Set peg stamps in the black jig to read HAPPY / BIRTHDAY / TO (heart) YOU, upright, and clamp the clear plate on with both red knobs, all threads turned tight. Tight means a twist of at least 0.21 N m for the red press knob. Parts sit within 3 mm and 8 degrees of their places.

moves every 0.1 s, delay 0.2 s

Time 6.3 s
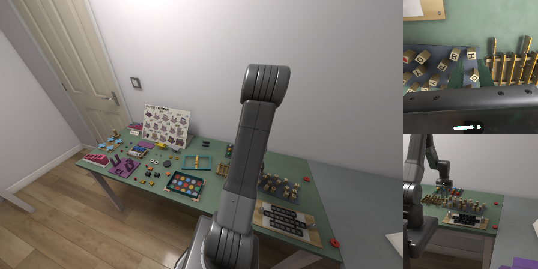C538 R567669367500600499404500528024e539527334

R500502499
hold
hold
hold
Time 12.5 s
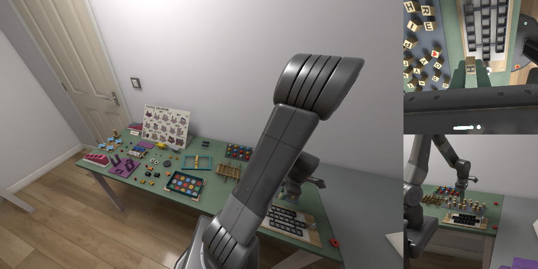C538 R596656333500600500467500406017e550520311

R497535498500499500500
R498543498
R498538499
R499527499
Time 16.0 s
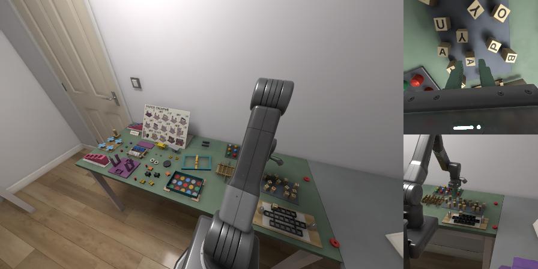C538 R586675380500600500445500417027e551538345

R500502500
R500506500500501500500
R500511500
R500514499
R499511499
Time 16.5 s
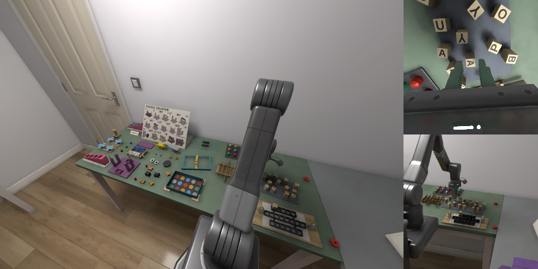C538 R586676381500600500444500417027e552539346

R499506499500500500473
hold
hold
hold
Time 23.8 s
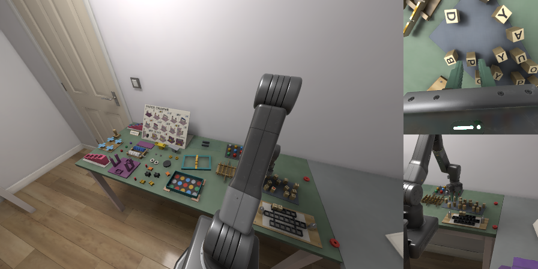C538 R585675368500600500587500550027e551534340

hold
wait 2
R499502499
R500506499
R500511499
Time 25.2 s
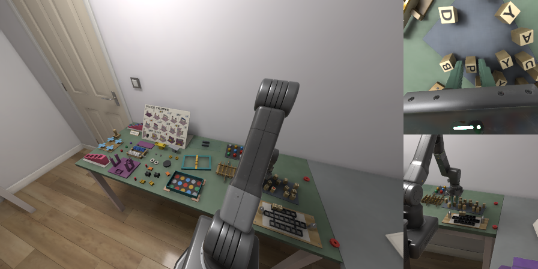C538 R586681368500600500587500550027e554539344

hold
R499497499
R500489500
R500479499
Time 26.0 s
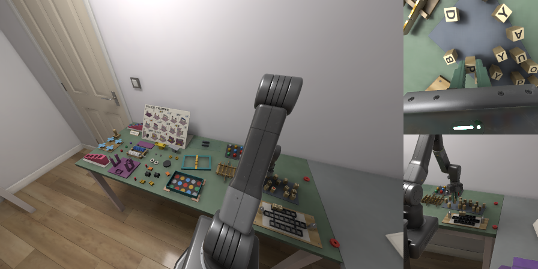C538 R586672367500600500586500550017e551533338

R516492467499483500500
R516498465499482500500
R516500465500482500500
R516500465500482500500
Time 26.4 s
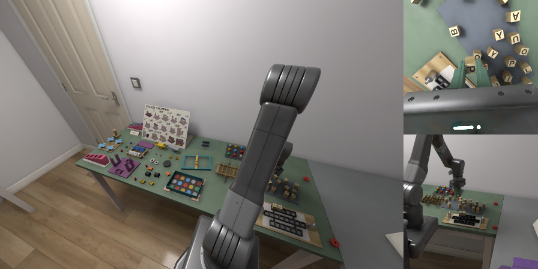C538 R591663358500600500576500565017e551526327

R517499465500481500500
R517500466500481499500
R516502466499481499500
R514504467499483500500
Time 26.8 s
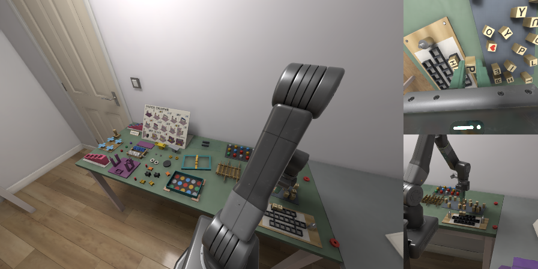C538 R598663342499600500555500583017e556525320

R511511476500489500500
R506517486500495499500
R502515494
R500508499500499500500
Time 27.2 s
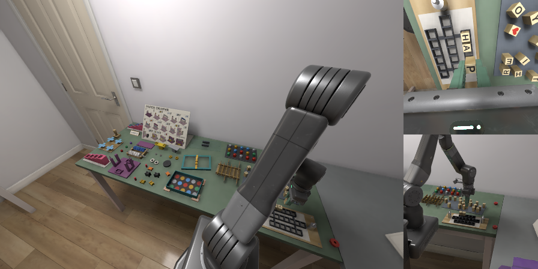C537 R605665330500600500534500594017e562526315

R499503500
hold
hold
R499507500500501500500
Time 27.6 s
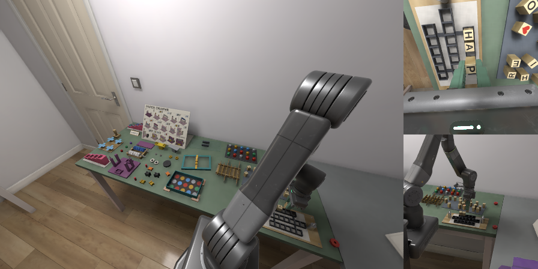C538 R606670328500600500532500595017e566528317

R499515500
R499519500
R499517500
R499514500
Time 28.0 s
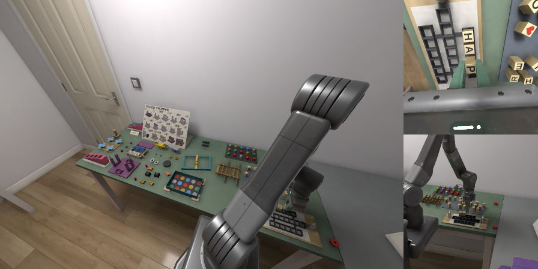C538 R606674328500600500533500594017e568531319

R498511499500500500510
R499506499
R499502499
hold
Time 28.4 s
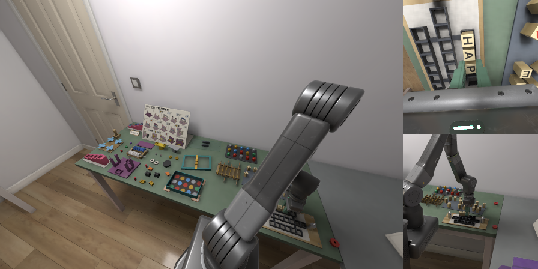C538 R605681328499600500533500594017e573535323

R499498500
R499489500
R499479501
R501471507500499499500
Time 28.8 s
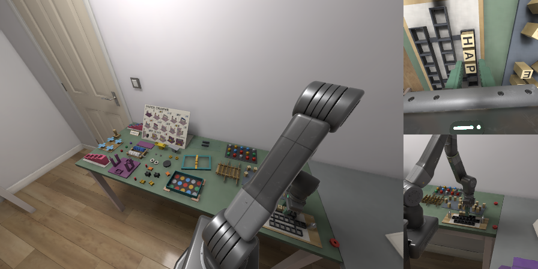C538 R605680328499600500533500594027e573535323

R503470516500496499500
R507480532500483500500
R510492545500468500500
R512498551500461500500
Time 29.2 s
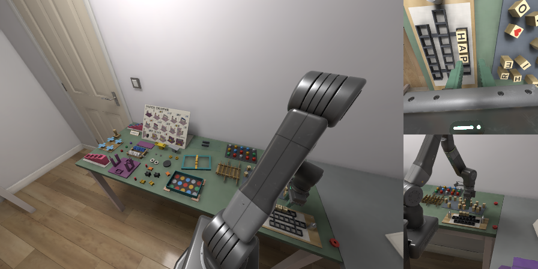C537 R607668334501600500527500596027e565529319

R512500551500460500500
R511502549500463500500
R510505545500468500500
R507512531501481500500
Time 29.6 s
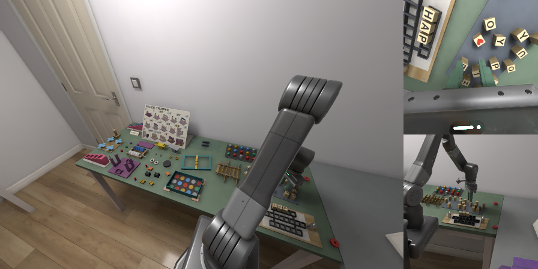C538 R612668355500600500470500596027e565533328

R503517516501494500500
R501513505
R500507501
hold
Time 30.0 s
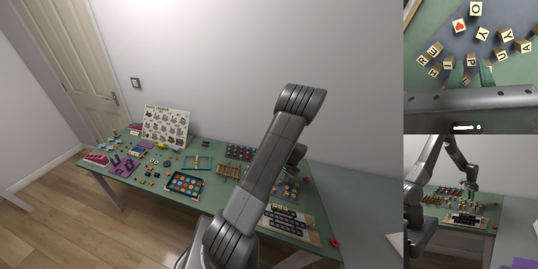C538 R615674367500600500449500586027e567540337

R499500499
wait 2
R499502499
R499506499500499500500
R499511499
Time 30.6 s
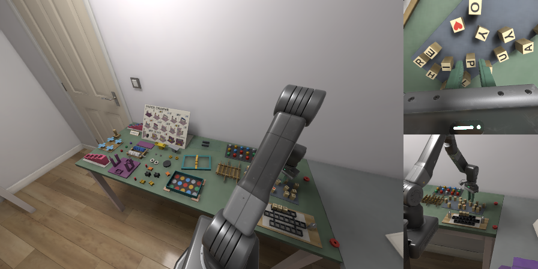C538 R615675367500600500449500586027e568542338

R499514500
R499511500
R499505499500500500473
R499501499
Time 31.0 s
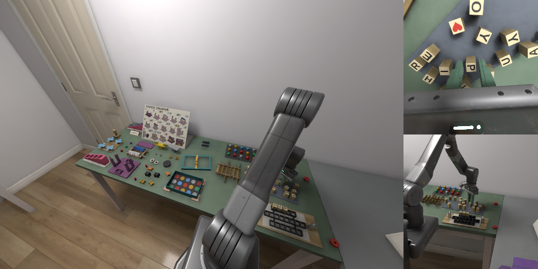C538 R615680367500600500448500586027e570544340

hold
hold
hold
hold
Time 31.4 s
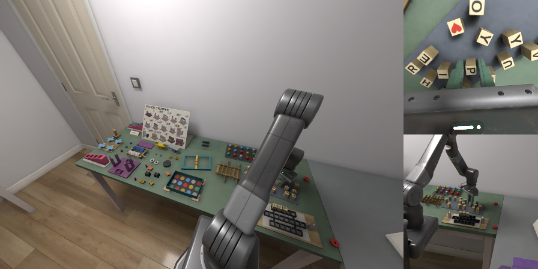C538 R615681367500600500448500586017e571545341

R499498500
R499491500
R499481499
R499468498
R499460495500501500500
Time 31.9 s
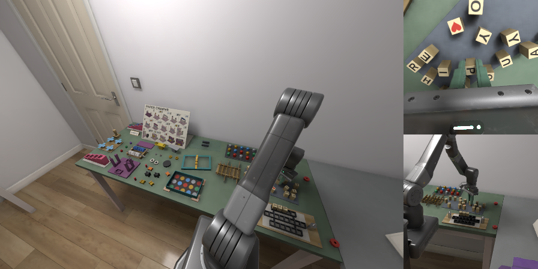C538 R615679367500600500448500586017e570544340

R497466483500506500500
R495478469500513500500
R495489458500524500500
R494496452500534500500
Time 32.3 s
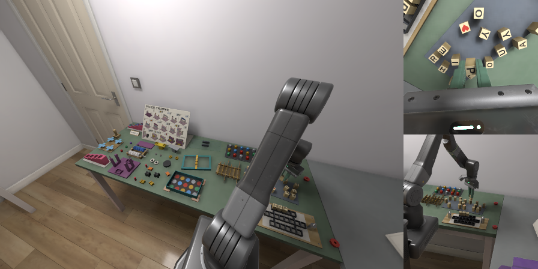C538 R614664362500600500454500589017e565535332

R493499451499538500500
R493500451499537500500
R494503453500532500500
R494507458500525500500
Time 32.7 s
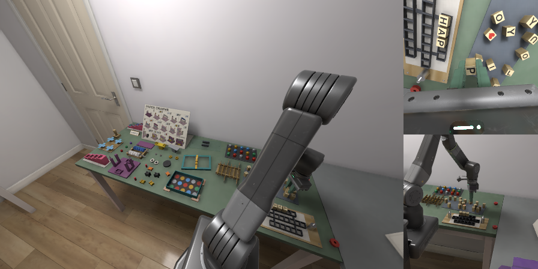C538 R612663342500600500503500600017e563529321

R496513472499514500500
R498516487
R498512496
R499506499
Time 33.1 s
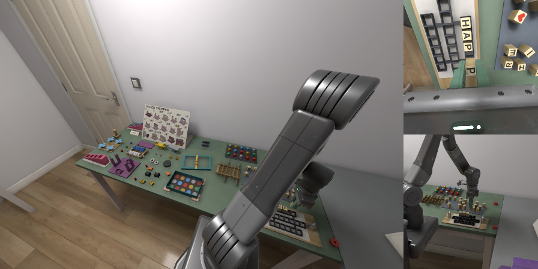C537 R610667327500600500533500594017e566527315

R499502500
hold
hold
R499508501
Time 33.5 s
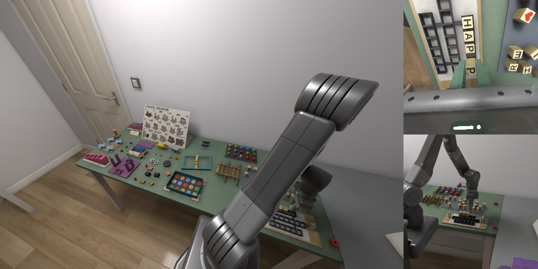C538 R610670326500600500533500594017e568529316

R499516501500501500500
R499518501
R499517500
R499515499
R499512499501500499510
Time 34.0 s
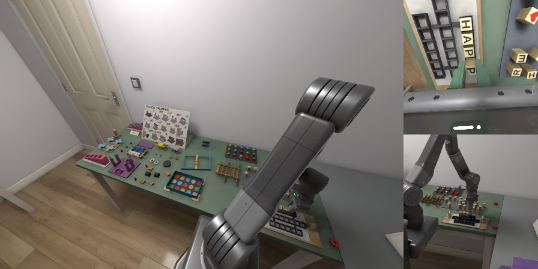C538 R610676327499600499534501594017e572533319

R499507500
R499501500500500500500
R499500500
R499498500
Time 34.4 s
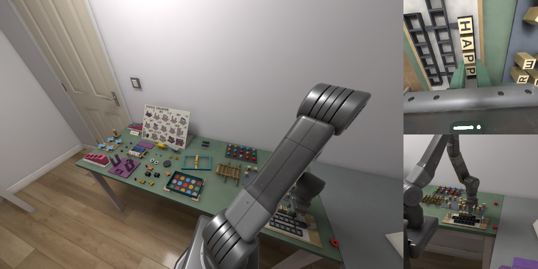C538 R610681327500600500534500594017e576536321

R499489500
R499479501
R497471507500498500500
R495469516500496500500
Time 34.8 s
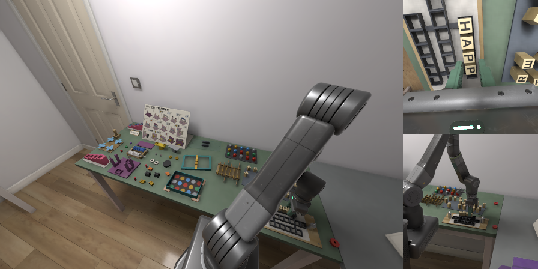C538 R610679327500600500534500594027e574535321

R492479531500491500500
R489492545500486500500
R488499552500483500500
R488500552500483500500
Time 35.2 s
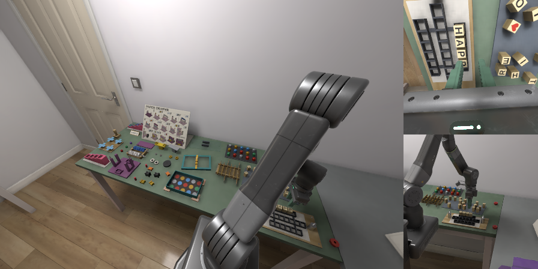C537 R609668335500600500527500596027e565529319

R488501550500484500500
R489505545501485500500
R493512531501490500500
R496517516
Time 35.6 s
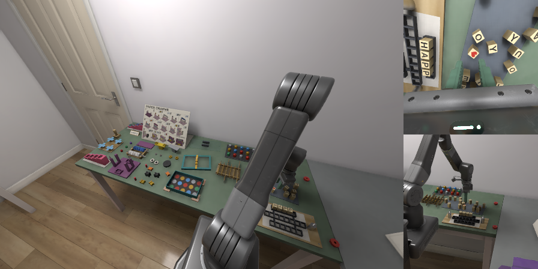C538 R603668357500600499502501600027e560532330

R498514506501499500500
R499508501
hold
hold
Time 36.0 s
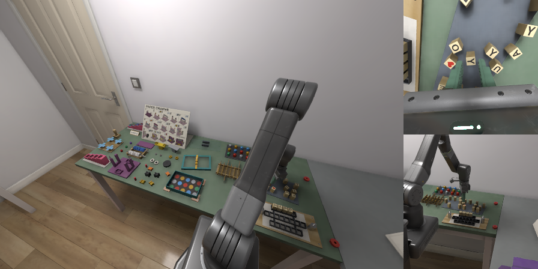C538 R601674366500600500493500600027e561537338

hold
R499502499
R499506498500501500500
R500511498
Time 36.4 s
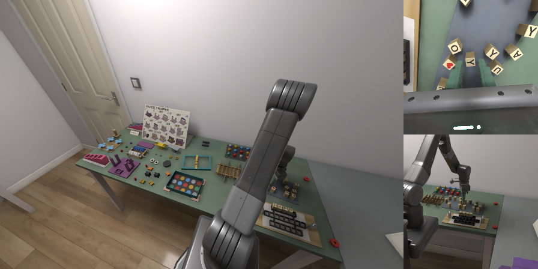C538 R602675366500600500492500600027e561538338

R500514499
R499511500
R499505499
R499501499
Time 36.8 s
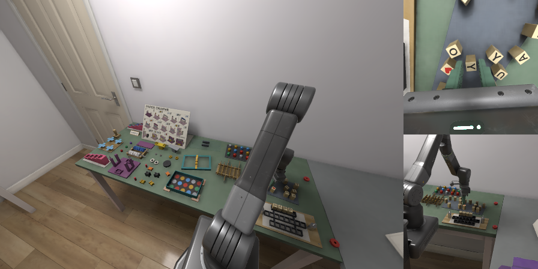C538 R602680366500600500493500600027e563541340

hold
R499500500500500500473
hold
hold
hold
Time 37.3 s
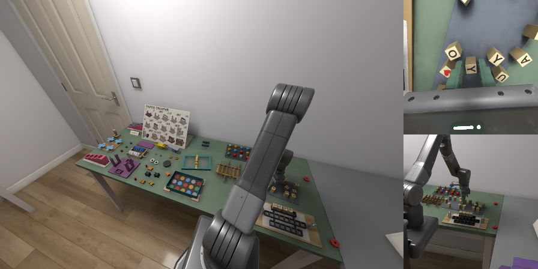C538 R601681366500600500493500600027e564542341

hold
hold
R499497499
R499489499
R500480499
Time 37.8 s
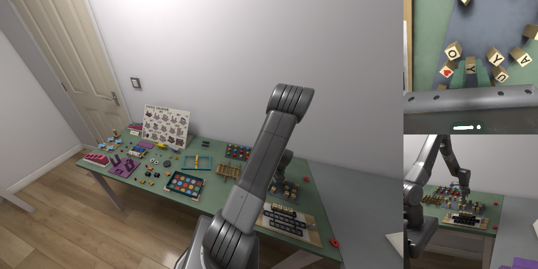C538 R601681366500600500493500600017e564542341

R500467498
R501460494500501500500
R505466481500504500500
R511479468500508500500
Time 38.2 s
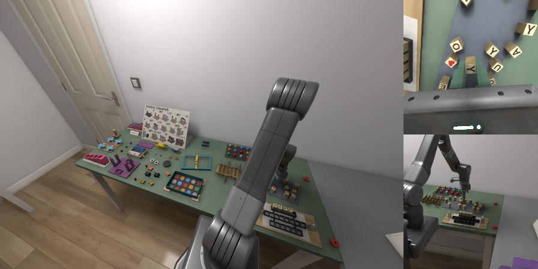C538 R602670365500600500493500600017e560536336

R515491458500512500500
R516497452499514500500
R516499450499514500500
R516500451500514500500
